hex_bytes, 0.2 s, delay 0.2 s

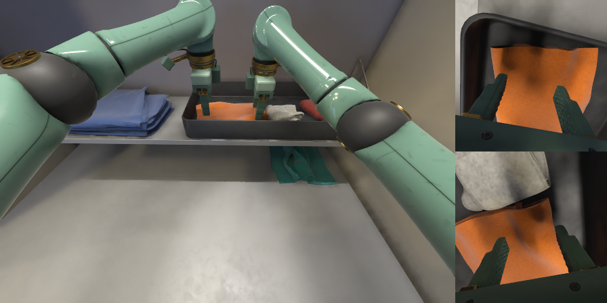R 96 264 477, 0 99 10, -1 10 -99, 60. L -64 243 475, 1 99 13, 1 -13 99, 60. Base. Head 0 43. Camera 581, 0 68 73, 100 0 0

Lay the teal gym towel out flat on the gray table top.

7FD7CB7B584E80080074F7FA80277C7A9808805746800800800800800
